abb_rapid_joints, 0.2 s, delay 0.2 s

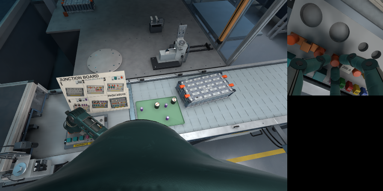R joints -50 16 80 30 -69 131, 323 375 59, 0 0 -100, 10 -100 0, 19, tips 0 -18 152, 15 9 152, -15 9 152. Torso joints 827. Base. Camera 96 -4 855, 50 -4 -87, -8 -100 0
MoveAbsJ [-50.4,16.4,80.2,29.5,-68.8,130.9], vmax, fine, tool0;
g_MoveTo 19.0;
Set_thumb [0.0,-18.4,152.0];
Set_index [15.4,8.9,151.9];
Set_middle [-15.0,8.6,152.4];
Set_torso [827.2];
Set_base [0.0,0.0,0.0];

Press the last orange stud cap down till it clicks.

MoveAbsJ [-50.6,16.4,83.1,28.7,-71.0,133.1], vmax, fine, tool0;
g_MoveTo 23.6;
Set_thumb [0.0,-19.4,152.0];
Set_index [18.5,10.4,151.8];
Set_middle [-17.9,10.2,152.3];
